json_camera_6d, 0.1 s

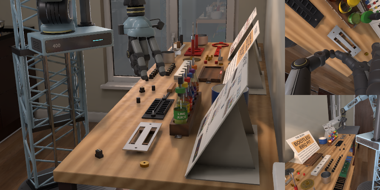R -10 -88 1408, 6 97 23, 43 18 -88, 9, tips 0 -18 175, 30 106 171, 0 14 177, -30 97 176. Base. Camera 546, -3 -95 -30
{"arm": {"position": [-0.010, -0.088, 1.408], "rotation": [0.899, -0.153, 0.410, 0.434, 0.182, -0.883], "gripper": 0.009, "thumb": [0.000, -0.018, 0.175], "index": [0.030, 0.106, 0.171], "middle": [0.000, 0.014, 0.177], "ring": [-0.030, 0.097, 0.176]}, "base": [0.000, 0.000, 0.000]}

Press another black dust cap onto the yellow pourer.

{"arm": {"position": [0.044, -0.111, 1.397], "rotation": [0.899, -0.151, 0.411, 0.434, 0.179, -0.883], "gripper": 0.000, "thumb": [0.000, -0.002, 0.169], "index": [0.030, 0.104, 0.173], "middle": [0.000, -0.009, 0.166], "ring": [-0.030, 0.097, 0.176]}, "base": [0.000, 0.000, 0.000]}
